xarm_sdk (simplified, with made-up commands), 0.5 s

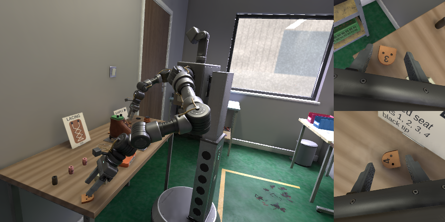R 607 41 54, 20 28 -94, 83 -56 0, 62. L 125 804 55, 36 55 -76, 84 -54 0, 63. Base. Camera -401 1191 544, 47 -84 -26, -85 -51 9
right.set_servo_cartesian([606.5, 41.0, 53.7, 179.9, -20.1, 55.7])
right.set_gripper_position(482)
left.set_servo_cartesian([125.4, 804.4, 55.2, -179.9, -40.9, 57.0])
left.set_gripper_position(490)
base.move(0.0, 0.0, 0.0)

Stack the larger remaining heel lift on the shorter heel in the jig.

right.set_servo_cartesian([610.8, 47.5, 23.9, 179.9, -20.1, 55.7])
left.set_servo_cartesian([125.4, 804.6, 55.3, -180.0, -40.9, 57.0])
